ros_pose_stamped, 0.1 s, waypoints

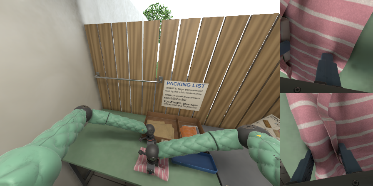R 516 34 25, 4 0 -100, 100 0 4, 47. L 629 38 18, -30 -21 -93, 95 0 -30, 0. Base. Camera 155 24 822, 86 22 -46, 25 -97 0
right_pose: {position: {x: 0.5156, y: 0.0341, z: 0.0253}, orientation: {x: 0.708, y: 0.706, z: 0.013, w: 0.014}}
right_gripper: {position: 0.0471}
left_pose: {position: {x: 0.6291, y: 0.0385, z: 0.0185}, orientation: {x: -0.683, y: -0.707, z: 0.182, w: 0.034}}
left_gripper: {position: 0.0000}
base: {forward: 0.0000, left: 0.0000, turn_left: 0.000}

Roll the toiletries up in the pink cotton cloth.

right_pose: {position: {x: 0.5157, y: 0.0341, z: 0.0255}, orientation: {x: 0.708, y: 0.706, z: 0.010, w: 0.012}}
right_gripper: {position: 0.0445}
left_pose: {position: {x: 0.6291, y: 0.0382, z: 0.0173}, orientation: {x: -0.683, y: -0.707, z: 0.182, w: 0.035}}
base: {forward: 0.0002, left: -0.0003, turn_left: -0.001}
